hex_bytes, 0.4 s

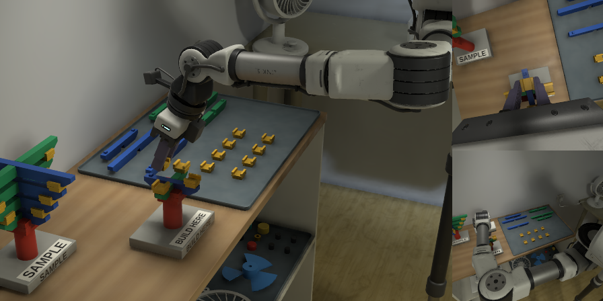R -114 658 1235, -35 92 16, 40 0 91, 25. Base. Camera 814, 0 46 89, 100 -1 0

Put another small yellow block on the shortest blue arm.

7E27EC8528187EF7F7FFA800800800
